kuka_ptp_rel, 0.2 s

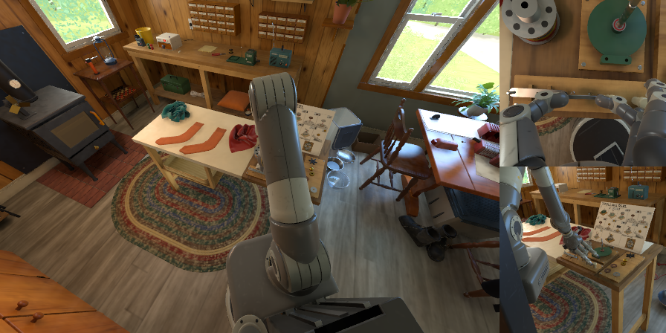R joints 1 44 -11 123 34 -10 90, 567 -146 44, 32 -25 -92, -60 -80 1, 43, tips 0 -35 158, 30 113 166, 0 31 160, -30 109 168. Torso joints 864. Base. Camera 12 137 894, 59 -16 -79, -26 -97 0

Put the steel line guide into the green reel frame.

PTP_REL {A1 -0.08, A2 -0.37, A3 -0.22, A4 0.11, A5 -0.07, A6 0.34, A7 -0.21}
GRIP(28.7)
SET_thumb({thumb_x 0.0, thumb_y 1.1, thumb_z 0.2})
SET_index({index_x 0.0, index_y -7.1, index_z 4.4})
SET_ring({ring_x 0.0, ring_y -5.1, ring_z 2.9})
